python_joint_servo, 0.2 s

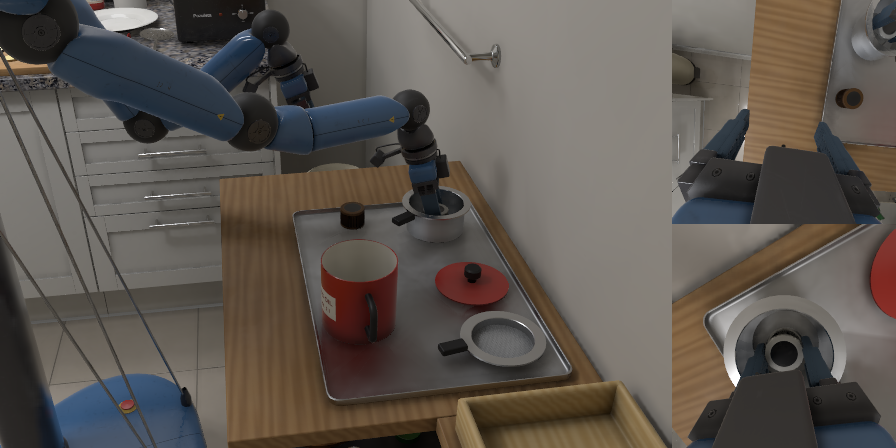R joints -7 49 40 -9 -76 36, 739 -163 43, 24 -12 -96, -46 -89 0, 48. L joints -15 21 110 0 -111 0, 567 85 155, 33 -9 -94, -26 -97 0, 94. Torso joints 665. Base. Camera 119 -1322 802, 29 81 -52, 94 -34 -1
right.servo_j([-0.130, 0.854, 0.699, -0.156, -1.335, 0.630])
right.gripper.move(0.048)
left.servo_j([-0.262, 0.367, 1.912, -0.001, -1.930, 0.002])
left.gripper.move(0.094)
torso.move(0.665)
base.move(0.000, 0.000, 0.000)

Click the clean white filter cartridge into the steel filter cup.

right.servo_j([-0.127, 0.884, 0.584, -0.153, -1.259, 0.638])
right.gripper.move(0.038)
left.servo_j([-0.261, 0.375, 1.896, 0.000, -1.925, 0.001])
base.move(0.000, 0.000, 0.001)
